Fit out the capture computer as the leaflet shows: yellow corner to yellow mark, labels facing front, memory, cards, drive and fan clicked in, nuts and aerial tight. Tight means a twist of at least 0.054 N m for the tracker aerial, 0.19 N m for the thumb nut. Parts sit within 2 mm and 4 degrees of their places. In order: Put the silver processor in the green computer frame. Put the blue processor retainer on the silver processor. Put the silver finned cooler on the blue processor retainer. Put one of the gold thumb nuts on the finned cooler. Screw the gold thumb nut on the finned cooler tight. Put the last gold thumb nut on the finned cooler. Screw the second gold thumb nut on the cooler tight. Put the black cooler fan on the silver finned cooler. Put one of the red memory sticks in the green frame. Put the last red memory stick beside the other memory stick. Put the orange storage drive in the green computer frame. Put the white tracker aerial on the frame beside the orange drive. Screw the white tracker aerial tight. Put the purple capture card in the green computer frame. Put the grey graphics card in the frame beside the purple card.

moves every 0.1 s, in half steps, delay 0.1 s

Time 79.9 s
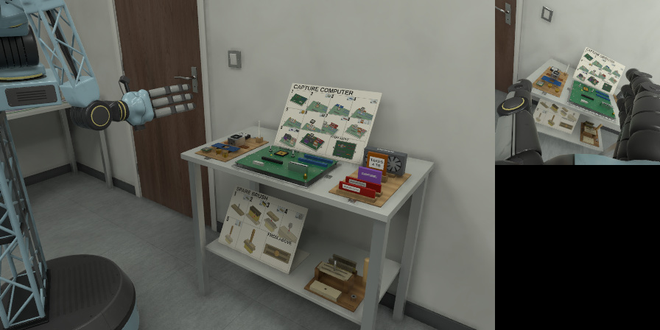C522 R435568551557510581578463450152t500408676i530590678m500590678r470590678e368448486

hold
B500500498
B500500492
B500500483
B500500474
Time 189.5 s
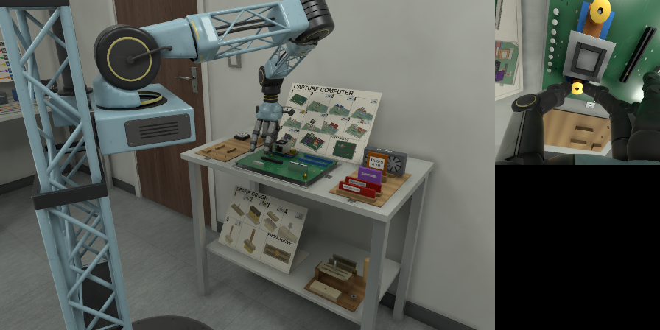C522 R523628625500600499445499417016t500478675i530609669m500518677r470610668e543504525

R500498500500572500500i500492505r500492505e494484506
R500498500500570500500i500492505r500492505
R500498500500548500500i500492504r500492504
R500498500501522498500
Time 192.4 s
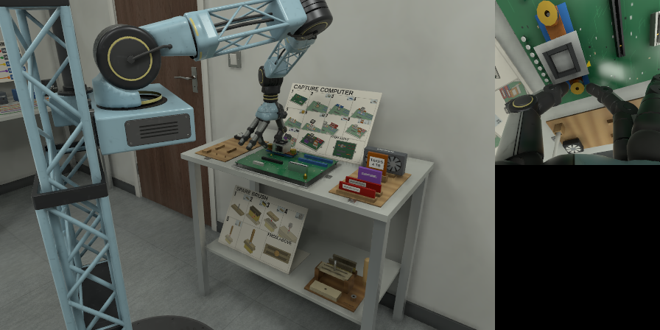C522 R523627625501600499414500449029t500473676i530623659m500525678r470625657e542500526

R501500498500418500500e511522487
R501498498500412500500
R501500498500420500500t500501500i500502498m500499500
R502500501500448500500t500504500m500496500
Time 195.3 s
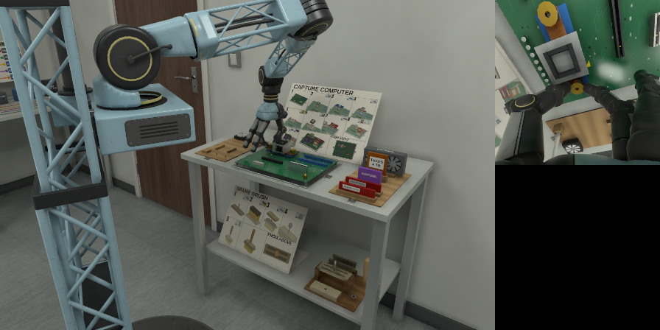C522 R523627625500600499413500450021t500476675i530602673m500521678r470602674e542500526

R497500501i500502499m500500499r500501499
Rt500497500i500504498m500504500r500504497
Rt500497500
Rt500497500r500504498
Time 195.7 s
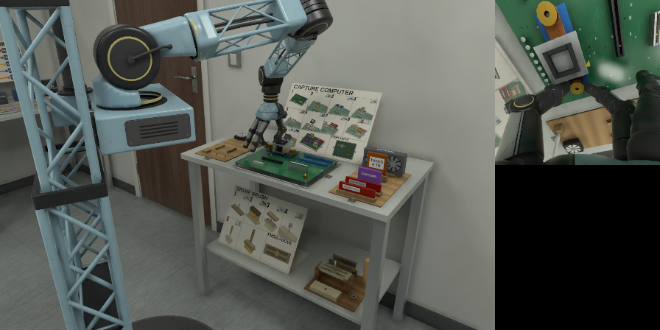C522 R523627625500600499413500450026t500474675i530605671m500523677r470604672e542500526

Ri500507495r500508495
R500500500t500500501i500512491r500513491
Ri500513491m500501500r500514489
Rt500500501i500512491r500512490
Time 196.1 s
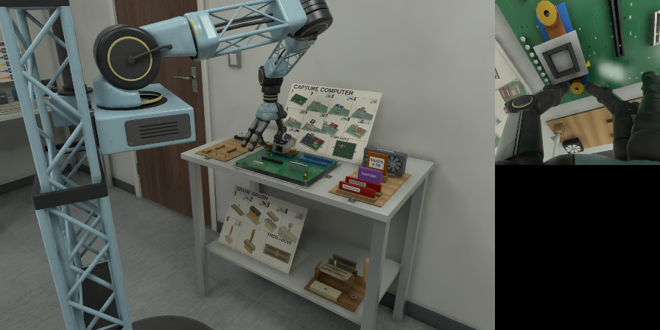C522 R523627625500600499413500450028t500473676i530616664m500524678r470616664e542501526

Ri500508493r500505495
Ri500504496r500505496
Ri500505496r500508493
Ri500503497
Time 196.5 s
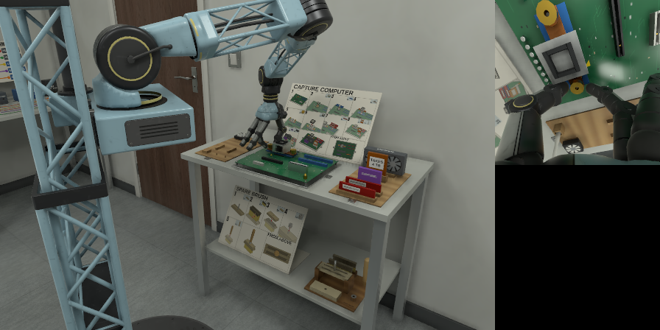C522 R523627625500600499413500450029t500473676i530620661m500525678r470620661e542501526

Ri500505496r500504496
hold
R500494500r500501499
R500470500
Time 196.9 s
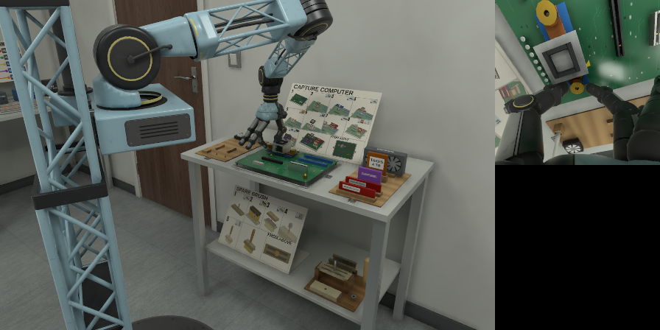C522 R523627625500600499413500450029t500473676i530625657m500525678r470621660e541500526

R499442502t500498500m500502501r500503497e500468487
R491420516500498500500t500495500m500505501r500504497e492460497
R480418535500494500500t500491500m500509501e485468512
R461430567499486502500t500489500m500511500
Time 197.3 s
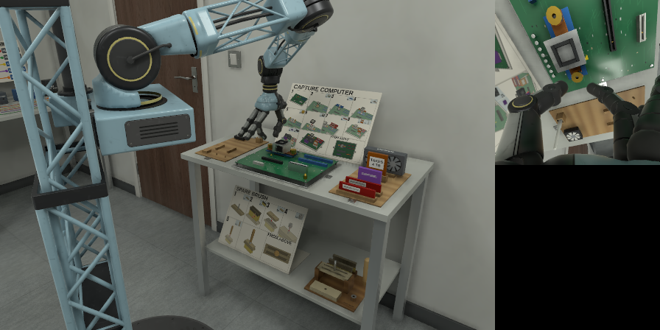C522 R521613628501600500414500449037t500469676i530625657m500529679r470623658e540493526

R447448590499482502500t500488500m500512500r500501499
R437466606497478501500t500488500m500512500e445516589
R438480610498478499500t500489500m500511500e440528592
R436494609500478500500e435538594
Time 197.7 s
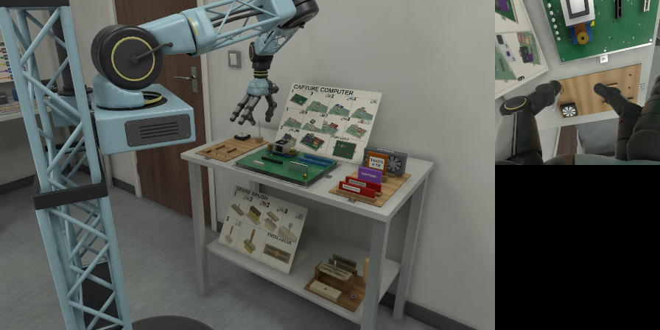C522 R510605648499600498422498437063t500456676i530625657m500543679r470625657e530496542

R437506608500478500500e429546592
R435522607500478500500e420554594
R438540604502480501500e417566590
R447562590503482499500
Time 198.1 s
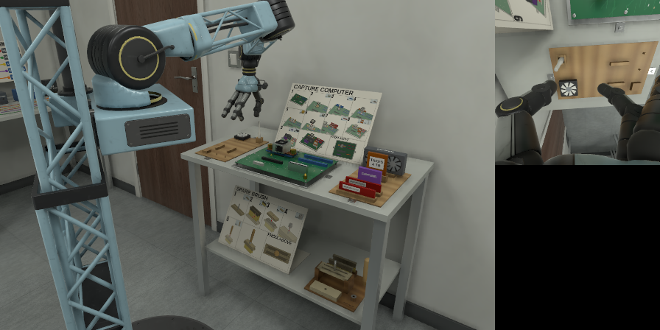C522 R497609669498600497433497426071t500452676i530625657m500547678r470625657e515507561

R460578569503486499500
R475580544503492499500
R489570522503496499500
R500544506
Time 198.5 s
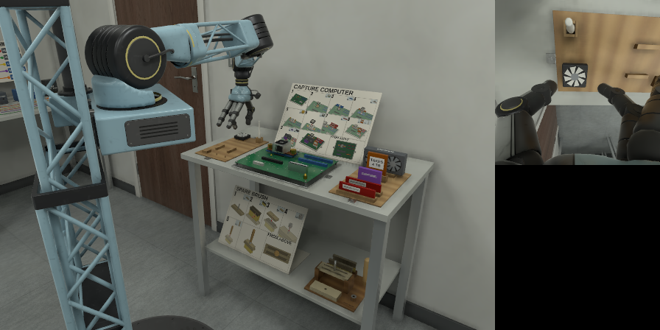C522 R491624680498600497438496422072t500452676i530625657m500547678r470624657e503520571

hold
hold
hold
hold
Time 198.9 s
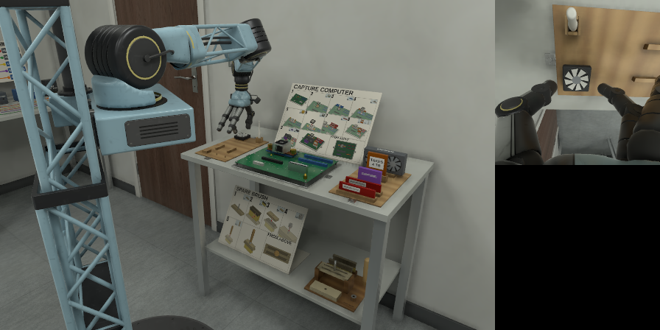C522 R491626680499600497438497421072t500452676i530625657m500547678r470624657e502521572

R500518500
R501534498e497526501
R503546499e496532499
R504542499e495530503
